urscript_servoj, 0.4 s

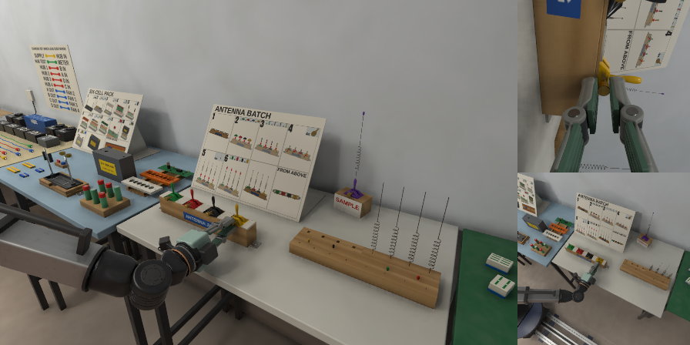R joints -32 67 137 137 104 -60 -37, 625 587 60, 0 100 0, -18 0 98, 10. Torso joints 652. Base. Camera 1034 119 476, -51 76 -41, 83 55 -2
servoj([-0.5592, 1.1758, 0.137, 0.137, 1.8091, -1.0548, -0.6401])
rq_move(227)
set_torso([0.652])
set_base([0.000, 0.000, 0.0000])

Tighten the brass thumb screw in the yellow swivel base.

servoj([-0.5595, 1.1743, 0.137, 0.137, 1.8162, -1.0559, 0.4962])
rq_move(237)
